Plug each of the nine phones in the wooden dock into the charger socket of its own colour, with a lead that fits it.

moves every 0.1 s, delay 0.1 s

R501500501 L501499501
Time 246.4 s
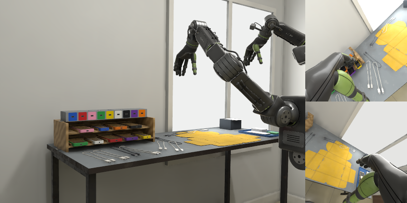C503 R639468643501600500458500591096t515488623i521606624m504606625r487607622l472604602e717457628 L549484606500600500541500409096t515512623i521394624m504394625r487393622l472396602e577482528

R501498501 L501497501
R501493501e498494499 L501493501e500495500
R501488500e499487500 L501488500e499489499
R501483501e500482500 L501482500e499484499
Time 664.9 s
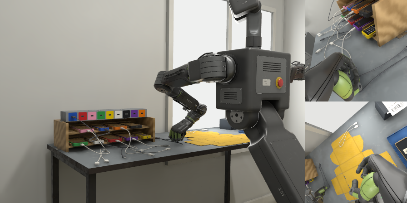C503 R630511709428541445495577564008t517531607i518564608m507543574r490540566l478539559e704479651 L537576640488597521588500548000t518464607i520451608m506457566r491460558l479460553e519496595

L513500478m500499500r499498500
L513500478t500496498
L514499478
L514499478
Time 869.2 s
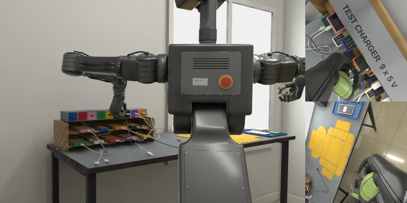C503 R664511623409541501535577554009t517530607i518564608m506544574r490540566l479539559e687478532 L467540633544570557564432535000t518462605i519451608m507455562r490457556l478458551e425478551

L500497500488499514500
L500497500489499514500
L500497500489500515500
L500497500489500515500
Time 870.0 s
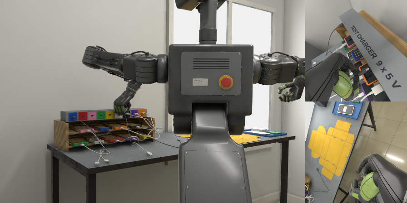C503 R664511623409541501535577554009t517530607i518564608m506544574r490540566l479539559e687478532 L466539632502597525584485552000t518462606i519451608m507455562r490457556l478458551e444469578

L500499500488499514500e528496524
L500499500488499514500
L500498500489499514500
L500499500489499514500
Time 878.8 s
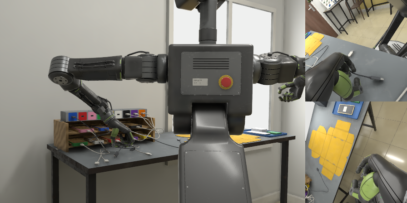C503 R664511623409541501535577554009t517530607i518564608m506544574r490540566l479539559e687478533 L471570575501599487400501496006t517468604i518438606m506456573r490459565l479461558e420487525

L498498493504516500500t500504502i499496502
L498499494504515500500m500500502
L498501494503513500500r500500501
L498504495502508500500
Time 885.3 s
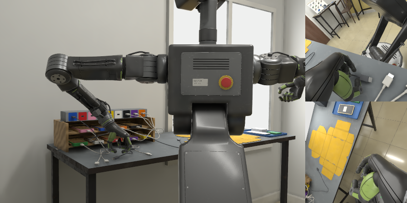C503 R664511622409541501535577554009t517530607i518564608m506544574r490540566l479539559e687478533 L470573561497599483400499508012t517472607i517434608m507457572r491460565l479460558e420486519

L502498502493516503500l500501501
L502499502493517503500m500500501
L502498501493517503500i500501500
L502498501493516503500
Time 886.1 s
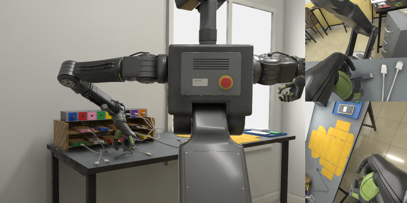C503 R664511623409541501535577554009t517530607i518564608m506544574r490540566l479539559e687478533 L471571562476592468418499557015t517474606i517432608m506457574r491460566l479461559e425490549

L502499500496510502500
hold
hold
L499499499
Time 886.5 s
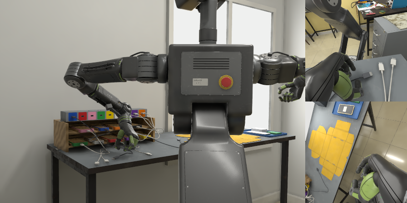C503 R664511623409541501535577554009t517530607i518564608m506544574r490540566l479539559e687478533 L472571562470589466426500567015t517474606i517432608m506457574r491460566l479461559e427490554

hold
hold
L496503495505499496500
L492506491510498492500
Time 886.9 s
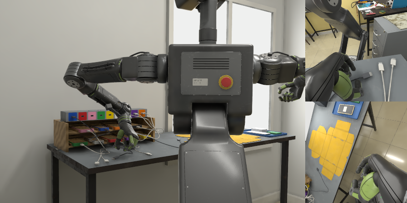C503 R664511623409541501535577554009t517530607i518564608m506544574r490540566l479539559e687478532 L472571562471590467425500567015t517474606i517432608m506457574r491460566l479461559e425490551

L489508488512497489500
L489510488512497489500
L493511492508498493500
L497512497503500497500
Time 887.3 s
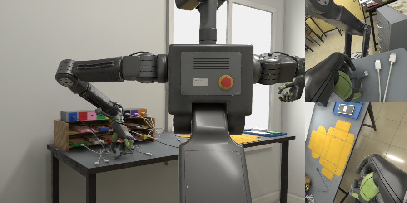C503 R664511623409541501535577554009t517530607i518564608m506544574r490540566l479539559e687478532 L468575559484597481423500564015t517474606i517432608m506457574r491460566l479461559e422489538

L499511500
L500508500
hold
Lt499500501
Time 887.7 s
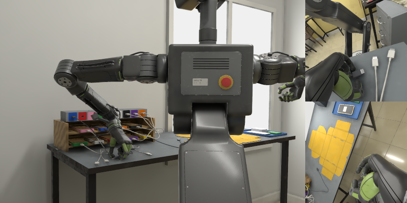C503 R664511623409541501535577554009t517530607i518564608m506544574r490540566l479539559e687478533 L468580558487598484423500564015t518474606i517432607m506457574r491460566l479461559e422489538

hold
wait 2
L500501499t499495501i500504501
hold
Lt500495500i501505500
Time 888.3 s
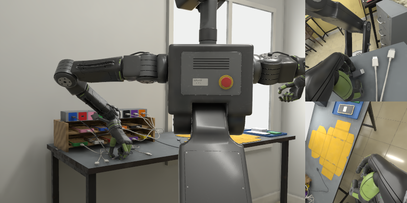C503 R664511623409541501535577554009t517530607i518564608m506544574r490540566l479539559e687478533 L468579558487598484423500564015t518474606i517433607m506457574r491460566l479461559e422489538

Li501505500
Li501505500
Lt500498500i500505500
Lt499497500i500505500
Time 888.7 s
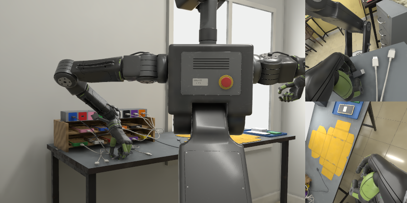C503 R664511623409541501535577554009t517530607i518564608m506544574r490540566l479539559e687478533 L468579558487598484423500564008t518470606i518438608m506457574r491460566l479461559e422489538

Lt499496500i500505500
Lt500499499i500502499
Lt501495498i501505497m500500498r499500498l500500498
Lt501491496i502509495m500500497r500500497
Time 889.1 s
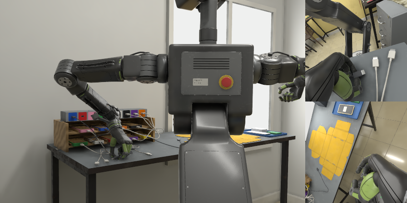C503 R664511623409541501535577554009t517530607i518564608m506544574r490540566l479539559e687478533 L468579558487598484423500564005t517469606i518441608m506457574r490460566l479461559e422489538

Lt501491496i502510495m500500497r500500497l501499497
Lt501490496i502511495m500500497r500500497
L499497500m500500497r500500497l501499498
L499493500m500500497r500500497l500500498
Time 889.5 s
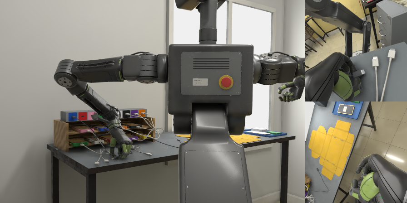C503 R664511623409541501535577554009t517530607i518564608m506544574r490540566l479539559e687478533 L468580558487598484423500564003t518467605i519441607m506457571r490460562l479460556e422489538

L499490499t501493497i502509496m500500497r500500497l500500498
L499487499t500496498i501506497m500500497l500500498
L500485499t500497499m500500497r500499497l500499498
L500484500i500506497m500500497l500499498
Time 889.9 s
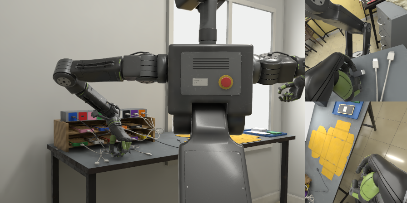C503 R664511623409541501535577554009t517530607i518564608m506544574r490540566l479539559e687478533 L468576558487598484423500564003t518467606i519441608m506457567r490460559l479460554e421489535

L500490500l500499498
Lm500499498r499499499
hold
hold
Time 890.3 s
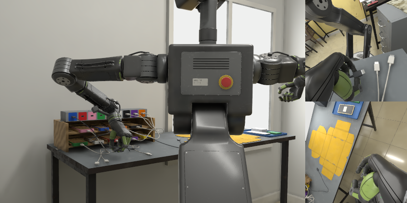C503 R664511623409541501535577554009t517530607i518564608m506544574r490540566l479539559e687478533 L468572558487598484423500564004t518467606i518441608m506456563r490459557l478458551e421488533

L500492502500505500500t501493496i502509495m500499500r500499500
L500484504500510501500t501489494i503513493
L501480506499514502500r500499500
L501477508498517502500t501488494i501514492
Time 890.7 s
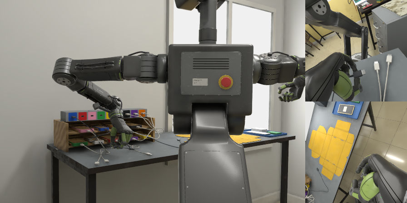C503 R664511623409541501535577554009t517530607i518564608m506544574r490540566l479539559e687478533 L468566560483597485432500573003t518467606i524442608m506455563r490458557l478458551e421488536

L502472513499521502500r500499499
L503470518499525503500
L504475526499528504500t502485492i503515491e512494543
L504481532500529504500t502483491i504517489e516492547
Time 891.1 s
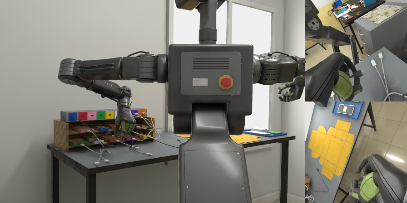C503 R664511623409541501535577554009t517530607i518564608m506544574r490540566l479539559e687478533 L469555566476597490458499591003t518467606i518442608m506455563r490457556l478458551e423487544

L505485536501529503500m500500499e519492544
L505487537501528503500t501488494i502513492e522493541
L505487537502528504500i502513493e522487537
L504488536502529504500e523479533
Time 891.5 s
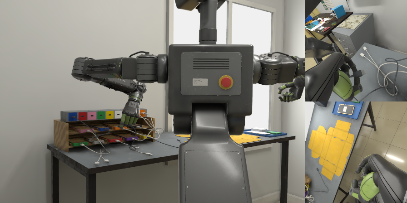C503 R664511623409541501535577554009t517530607i518564608m506544574r490540566l479539559e687478533 L471549583470595504502497600003t518466606i522442608m506455562r490457556l478458551e431484564

L503488536501529504500t503488494e524476529
L503487536501529504500e522478523
L503486536502529503500t505489495i493512492e521478518
L503487537502528503500e519483515
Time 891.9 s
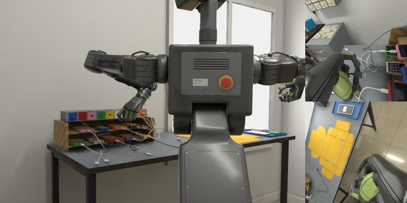C503 R664511623409541501535577554009t517530607i518564608m506544574r490540566l479539559e687478532 L473543600470593520545496589001t516465605i528444608m506455562r490457556l478458551e442474577

L502489537501528504500t506488494i495515490e514489511
L499490537501527503500e510492507
L493494536501521502500t504485492i500518488
L488498534501513502500t503482490i504519487
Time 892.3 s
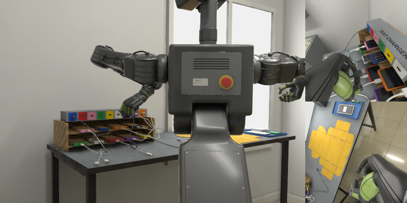C503 R664511623409541501535577554009t517530607i518564608m506544574r490540566l479539559e687478532 L473539618476592533577497563003t520466606i519442609m506455562r490457556l478458551e448468581

L486502527501506501500t502479488i505520485
L486503521t502477486i506522483
L487503516t502475485i506524481
L490502512t501479488i505522484
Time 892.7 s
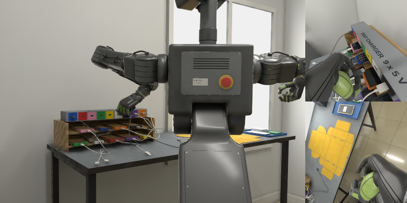C503 R664511623409541501535577554009t517530607i518564608m506544574r490540566l479539559e687478532 L467540631478591535582498557002t521465605i518442608m506455562r490457556l478458551e449469582

L494501506t500484492i504518488m500499499r500499498l500499499
Lt500488495i503515491m500499498
Lt500490496i503513492m500500499r500499499
Lm500500501
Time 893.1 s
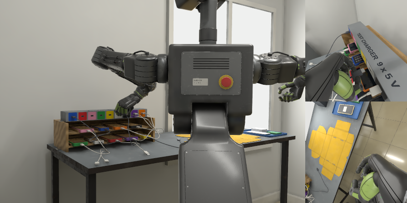C503 R664511623409541501535577554009t517530607i518564608m506544574r490540566l479539559e687478532 L466541633478591535582498557004t521466606i518442608m506454561r490456554l478457550e449469583

hold
hold
Lt500488494m500501501r499501501l500501501
L499499498
hold
